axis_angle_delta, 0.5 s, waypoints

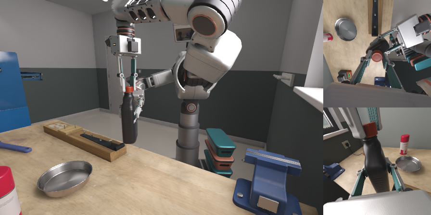R 333 406 213, -6 96 -27, 100 6 0, 53. L 336 405 324, 0 -1 -100, -64 -77 0, 36. Camera 179 1028 395, 3 -97 -24, -100 -4 1

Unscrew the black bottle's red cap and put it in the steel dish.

right position: 0.0 -0.1 0.1; rotation: 0.94 -0.33 0.01 0.6; gripper: 4.3
left position: 0.0 0.0 0.8; rotation: 0.01 0.03 1.00 15.0; gripper: 2.7
